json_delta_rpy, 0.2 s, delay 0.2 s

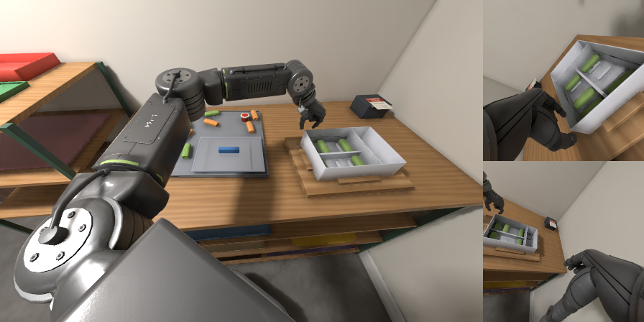R 399 -317 389, 0 0 -100, 100 0 0, 81, tips 13 -10 103, 18 89 104, 3 90 105, -11 90 102, -24 88 86. L 646 99 124, 11 9 -99, -65 76 0, 18, tips 12 -18 104, 12 -61 106, 5 -37 62, -9 -34 55, -18 -33 50. Base. Head 33 48. Camera 119 42 473, 56 36 -75, 54 -84 0

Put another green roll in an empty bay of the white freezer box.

{"left": {"position": {"x": -12.2, "y": 46.4, "z": -0.1}, "rotation": {"roll": 0.0, "pitch": 0.1, "yaw": 2.1}}}
